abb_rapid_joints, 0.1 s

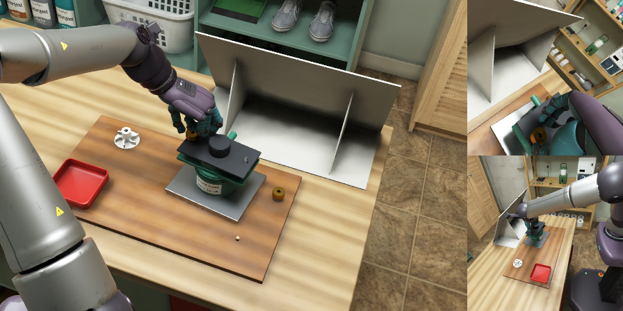R joints -50 47 -56 93 0 53 87, 560 -6 1032, 1 1 -100, 16 -99 0, 32, tips 15 23 124, 24 70 125, 7 70 125, -10 40 66, -22 39 59. Torso joints 742. Base. Camera -229 -196 1836, 67 9 -73, 20 -98 6
MoveAbsJ [-49.7,46.8,-55.6,93.1,0.5,52.7,86.8], vmax, fine, tool0;
g_MoveTo 32.0;
Set_thumb [15.3,23.2,124.2];
Set_index [23.5,70.2,125.5];
Set_middle [6.7,70.3,125.1];
Set_ring [-10.0,40.4,65.6];
Set_little [-21.6,39.4,59.5];
Set_torso [741.7];
Set_base [0.0,0.0,0.0];

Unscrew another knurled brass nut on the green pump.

MoveAbsJ [-41.3,57.7,-57.2,74.9,12.5,83.6,111.2], vmax, fine, tool0;
g_MoveTo 31.9;
Set_thumb [15.4,23.0,124.3];
Set_index [23.5,70.6,125.1];
Set_ring [-10.0,40.4,65.7];
Set_little [-21.4,39.4,59.5];
Set_base [-0.1,0.0,0.0];
